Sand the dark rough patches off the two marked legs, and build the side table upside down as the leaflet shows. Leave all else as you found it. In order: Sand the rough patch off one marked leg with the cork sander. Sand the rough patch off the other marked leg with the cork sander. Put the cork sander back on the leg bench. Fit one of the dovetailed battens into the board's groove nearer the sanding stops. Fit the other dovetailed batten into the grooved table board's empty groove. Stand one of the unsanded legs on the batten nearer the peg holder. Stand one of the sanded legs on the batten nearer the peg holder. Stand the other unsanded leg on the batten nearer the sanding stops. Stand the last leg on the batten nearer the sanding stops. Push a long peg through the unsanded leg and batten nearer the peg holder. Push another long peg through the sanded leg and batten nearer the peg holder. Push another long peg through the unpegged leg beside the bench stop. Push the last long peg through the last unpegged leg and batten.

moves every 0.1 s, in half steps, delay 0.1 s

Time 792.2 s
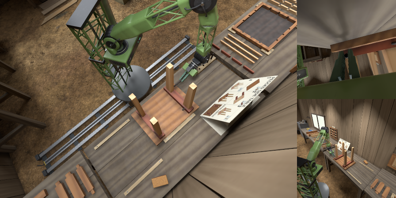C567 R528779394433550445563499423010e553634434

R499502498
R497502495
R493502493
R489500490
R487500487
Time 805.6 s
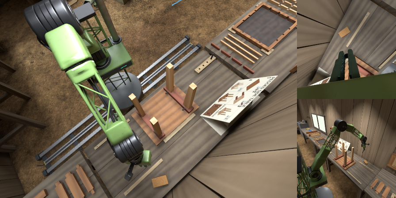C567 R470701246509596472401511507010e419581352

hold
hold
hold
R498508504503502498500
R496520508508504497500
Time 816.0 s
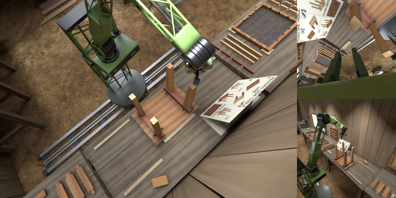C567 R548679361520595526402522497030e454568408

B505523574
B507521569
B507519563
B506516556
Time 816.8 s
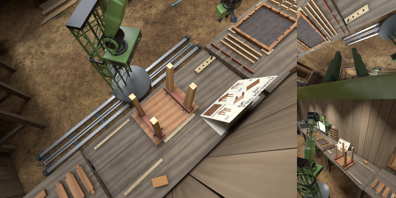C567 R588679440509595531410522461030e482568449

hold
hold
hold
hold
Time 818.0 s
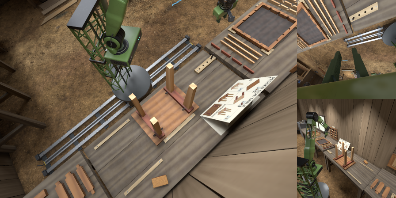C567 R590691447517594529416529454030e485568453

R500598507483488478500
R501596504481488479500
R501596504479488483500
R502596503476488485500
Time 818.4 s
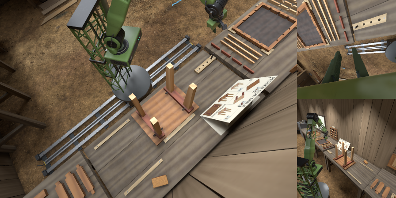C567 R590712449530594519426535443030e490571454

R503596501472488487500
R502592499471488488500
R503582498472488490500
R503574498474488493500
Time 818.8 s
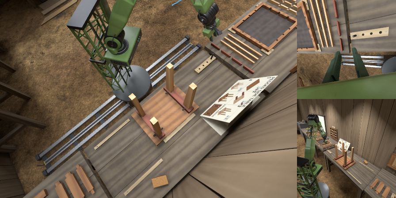C567 R590733449537593503435528429030e502577457

R505574497473488496500
R507576493469488496500
R508572490469488496500
R510566489470488498500
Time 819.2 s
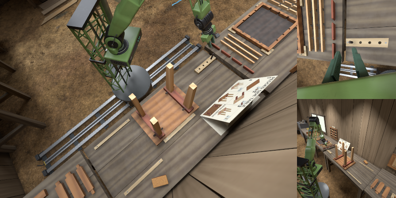C567 R592749448541590487443514419030e515586461

R511554491476490499500
R510538493483494499500
R506522494490498499500
hold
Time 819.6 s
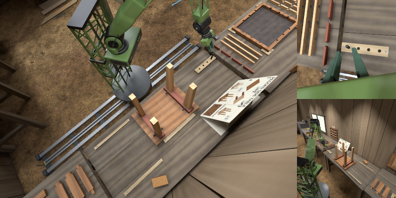C567 R594759446543587475449501414030e526595464

R502504499
R500500500
hold
hold
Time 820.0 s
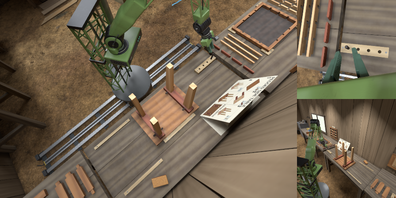C567 R594760446543587474449500414030e528597464

R500500500
R503506498
R507512496
R512522492500498500500
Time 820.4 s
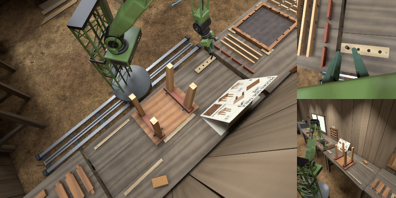C567 R595761445543587474448500414030e528597464

R513528491
R516532492
R516530492
R513526491
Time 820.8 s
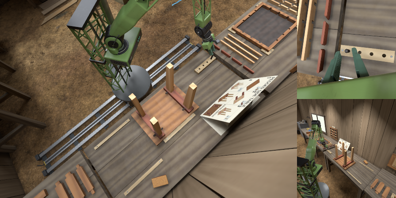C567 R598767444543587475449500414030e533602463

R510522493
R507514496
R503508498
hold
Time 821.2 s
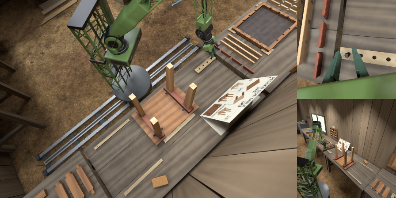C567 R600771442543587475449500414030e537606461

hold
R500500500500500500469
hold
hold
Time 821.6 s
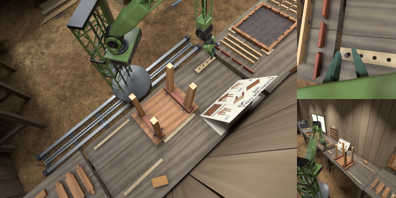C567 R600771442543587475449500414025e538606461

hold
hold
hold
hold
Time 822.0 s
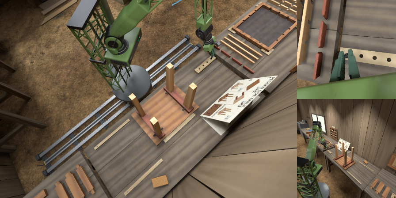C567 R600772442543587475449500414010e538606461

hold
R502494499
R502488499
R500474500
R500458500502500499500
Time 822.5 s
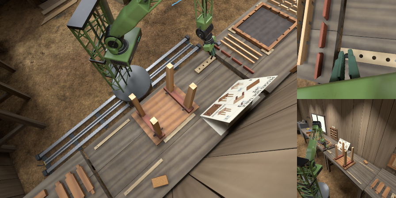C567 R600770442543587475449500414010e537606461

R501438494508502497500
R505426489515502497500
R509422485518502498500
R511424481519504497500
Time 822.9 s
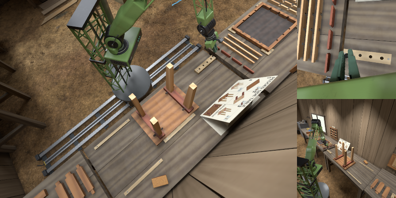C567 R601756441544588481448507415010e527596459

R515424471521504498500
R516418459520506501500
R516422456518506502500
R515438461512506504500
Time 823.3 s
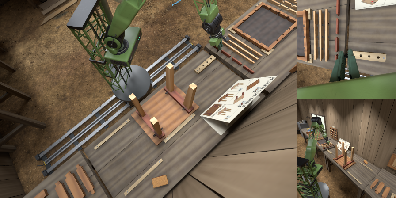C567 R604739433544589492445520419010e515587452

R514452467508504504500
R512458468505504504500
R514450462505506504500
R518434447504508509500
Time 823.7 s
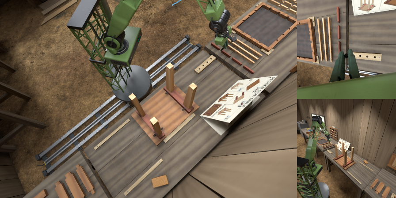C567 R606728426541591496441523422010e508583447

R519424435502512513500
R520422429497514514500
R519428435494512513500
R517436441492512513500
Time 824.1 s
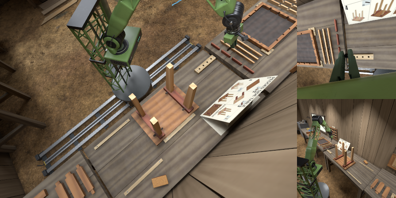C567 R611711412532595493433517428010e504580443

R513452451492512510500
R510466467494508506500
R505482482495504503500
R501494494498502501500
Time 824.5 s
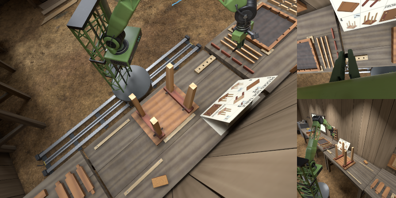C567 R613702403525596487427510432010e504581441

hold
hold
hold
B500499498
B499498491
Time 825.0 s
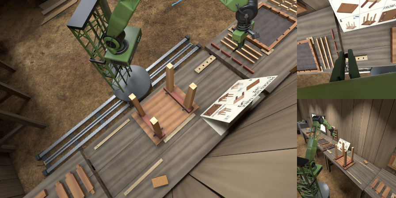C567 R613701402524596486427509433010e504581441

B497496480
R500498500 B496493470
B494491460
B493489451
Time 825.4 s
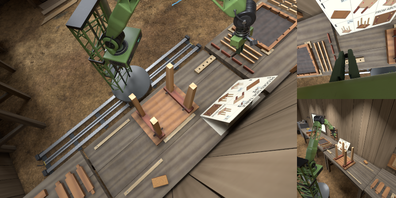C567 R607701389524596485423509437010e500581434

B493487444
B493485437
B493483431
B493481426
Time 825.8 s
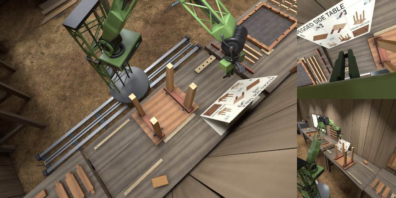C567 R585701351521596482414509450010e487581413

B494479423
B495478421
B496478421
B497478422
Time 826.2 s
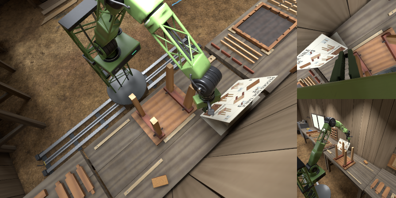C567 R545701303516596477405509472010e464581386

B499479424
B500480427
B501482432
B502484438
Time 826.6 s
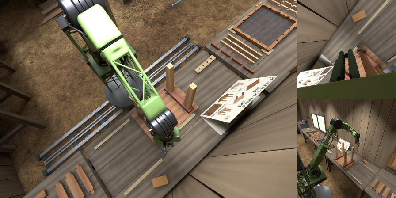C567 R496702264511596474401509494010e436581364

B502486445
B503488454
B503491463
B502493472
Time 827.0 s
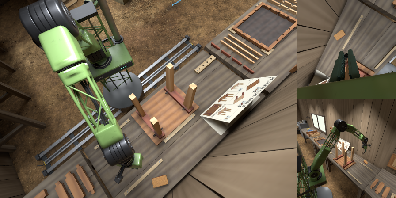C567 R456701242506596473401510511010e414581350

B501496482
hold
hold
hold
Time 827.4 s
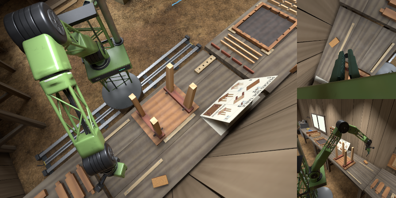C567 R441701236504596472402509517010e406581347

hold
hold
R498508508503502498500
R496518519508504497500
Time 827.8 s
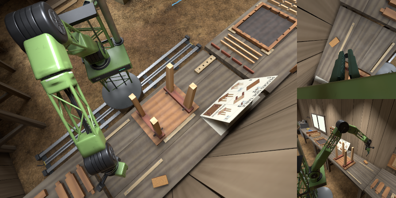C567 R442701236504596472402509517010e406581347

R494534535514506493500
R491548549519508490500
R487562561526512488500
R487568571531514485500
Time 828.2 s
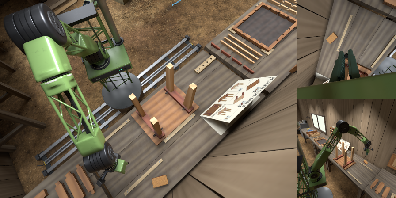C567 R441708244508598481403512523010e405581346

R486572574532514484500
R486572574531512485500
R489570574531512485500
R487568575532514484500
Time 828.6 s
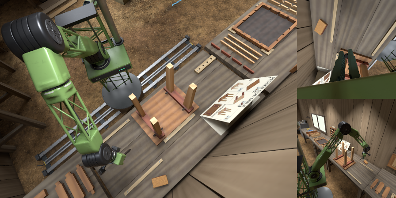C567 R438724259518598502408516536010e402584340

R488568573532514484500
R488570570531514485500
R490568571531514485500
R490566571531514485500
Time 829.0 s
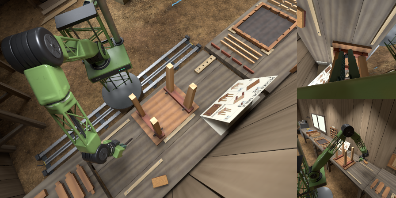C567 R435739275531593522415517549010e399590332

R490566571532512484500
R491568570532512484500
R491568570531514485500
R493566569531514485500
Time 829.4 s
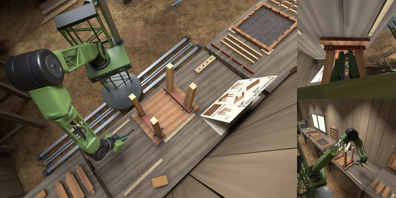C567 R433754291545581538422514561010e395600320

R495564568531514485500
R496566567531514485500
R501562564529512486500
R505560554527512487500
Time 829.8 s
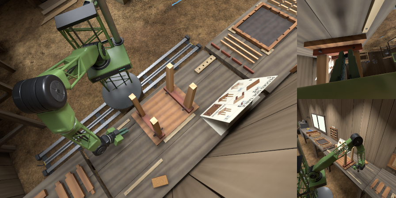C567 R432768306558565549431507572010e391616305

R507548543521510489500
R508534531514506493500
R508518519508502497500
R505508508503500498500
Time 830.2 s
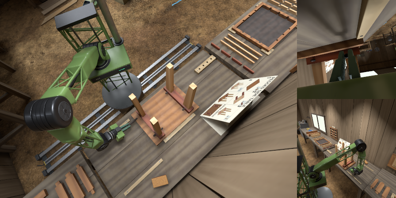C567 R434779316566551554436500577010e390631294

hold
hold
hold
R501500502
R504500502
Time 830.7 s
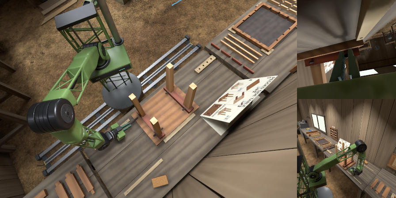C567 R434780317567550555436500577010e391633293

R508500504498500501500
R513500508
R516500513
R517500515
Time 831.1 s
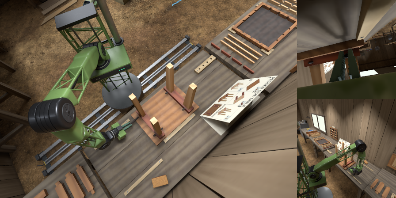C567 R436780318567551555436500577010e392633293

R521500517
R528500520
R530500524
R531500525
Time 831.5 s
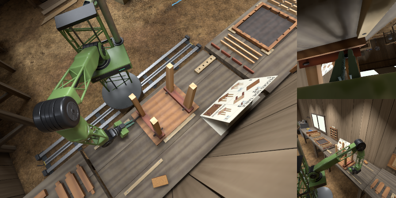C567 R441780322567550555436500577010e397633294

R531500525
R531500525
R526500521
R521500517
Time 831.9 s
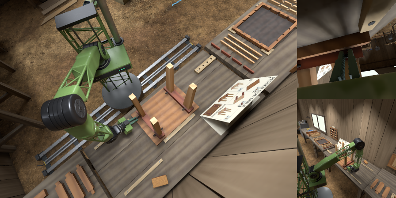C567 R447780328567551555436500577010e405632296

R512500511
R506498506
hold
hold
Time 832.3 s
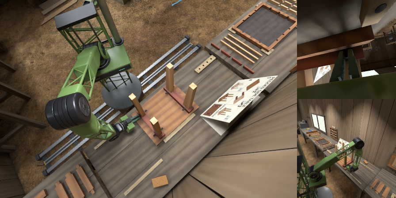C567 R451780330567551555437500577010e408632297

hold
R500500500500500500520
hold
hold
hold
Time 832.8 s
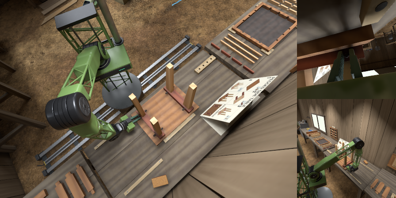C567 R451780330567551555437500577022e408632297

hold
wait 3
R495498496
R490492492
R481482486
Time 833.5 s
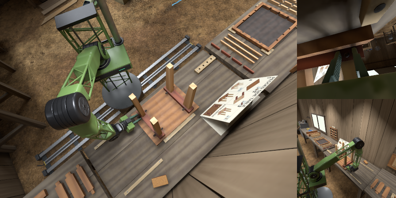C567 R450779330567551555436500577030e408632297

R474474479
R464462471
R460450469500500500540
R459436467500500500540
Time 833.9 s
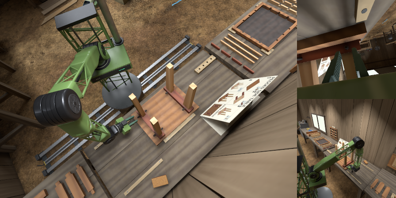C567 R444773325567551555437500577030e401627299

R462428468500500500540
R467426471500500500540
R471428478500500500529
R479442483
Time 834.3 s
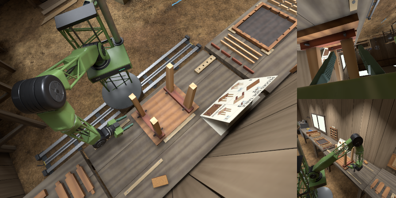C567 R436757318567551554437500577072e391613307

R485458488
R493476493
R496490498
hold
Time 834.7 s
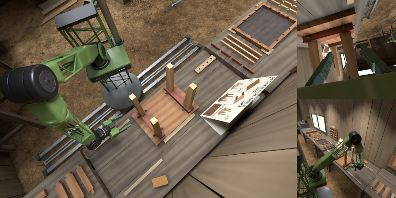C567 R433749316567551554437500577079e387606313

hold
hold
hold
hold
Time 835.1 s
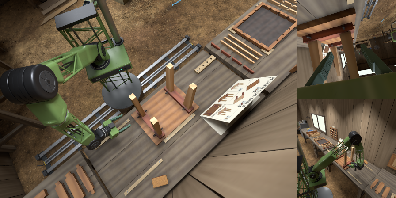C567 R433749316567551554437500577079e387606313

hold
hold
hold
hold
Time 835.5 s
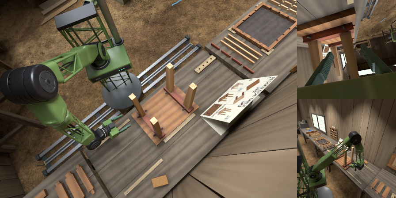C567 R433749316567551554437500577079e387606313

done
